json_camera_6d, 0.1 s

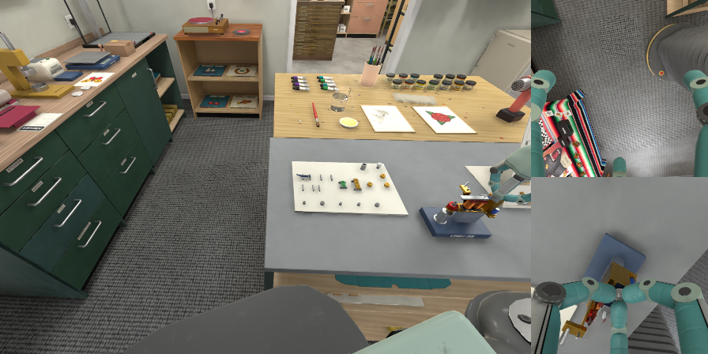R 587 51 568, 0 71 71, -4 71 -71, 8, tips 0 -13 133, 10 6 133, -10 5 132. L -519 63 175, 0 71 71, 95 -22 22, 142, tips 0 82 147, 71 -41 147, -71 -41 147. Base. Head -18 45. Camera 566, 0 -70 -71
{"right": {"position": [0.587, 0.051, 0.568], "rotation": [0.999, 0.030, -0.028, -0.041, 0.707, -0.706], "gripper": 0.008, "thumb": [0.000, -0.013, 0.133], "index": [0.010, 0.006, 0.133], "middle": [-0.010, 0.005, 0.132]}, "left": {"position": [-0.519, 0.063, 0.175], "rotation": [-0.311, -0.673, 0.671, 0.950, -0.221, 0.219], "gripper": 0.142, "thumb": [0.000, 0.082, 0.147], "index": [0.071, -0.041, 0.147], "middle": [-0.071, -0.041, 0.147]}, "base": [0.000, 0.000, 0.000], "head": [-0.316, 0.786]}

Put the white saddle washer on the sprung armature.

{"right": {"position": [0.587, 0.051, 0.567], "rotation": [0.999, 0.030, -0.028, -0.041, 0.707, -0.706], "gripper": 0.008, "thumb": [0.000, -0.014, 0.133], "index": [0.011, 0.006, 0.133], "middle": [-0.011, 0.006, 0.132]}, "left": {"position": [-0.519, 0.063, 0.175], "rotation": [-0.311, -0.673, 0.670, 0.950, -0.222, 0.219], "gripper": 0.142, "thumb": [0.000, 0.082, 0.147], "index": [0.071, -0.041, 0.147], "middle": [-0.071, -0.041, 0.147]}, "base": [0.000, 0.000, 0.000], "head": [-0.314, 0.786]}
